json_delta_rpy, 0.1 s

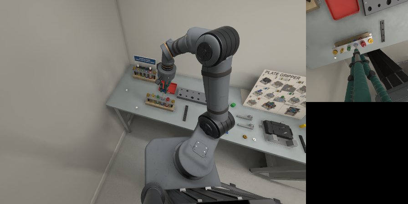R 489 69 213, 0 1 -100, 9 -100 -1, 19. Camera 9 166 824, 54 -2 -84, -5 -100 0

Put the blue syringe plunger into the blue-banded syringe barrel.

{"arm": {"position": {"x": 0.0, "y": 0.0, "z": -3.1}, "grip": 0.09}}
